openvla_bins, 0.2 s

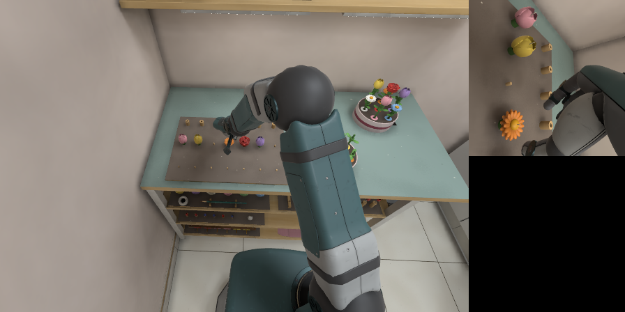R -25 -90 922, 26 26 93, -76 -54 37, 33, tips 15 14 124, 15 80 125, 7 44 74. Camera 790, 0 -57 -82

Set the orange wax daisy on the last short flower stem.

128 134 136 128 128 128 89 128 128 128 128 128 128 128 128 128
